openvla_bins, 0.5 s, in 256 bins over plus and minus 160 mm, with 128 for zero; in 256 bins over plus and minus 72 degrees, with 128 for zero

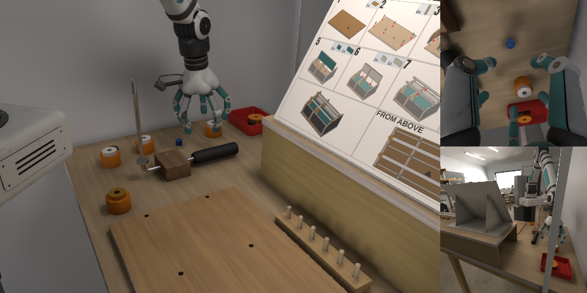R -47 -73 1003, 7 84 53, 59 -47 66, 104, tips 0 -60 147, 57 -19 146, 35 48 147, -35 49 147, -56 -18 146. Base. Camera 455, 0 -89 -45

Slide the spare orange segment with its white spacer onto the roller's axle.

127 136 130 129 126 127 168 128 128 128 128 128 128 128 128 128 128 128 128 128 128 128 128 128 128
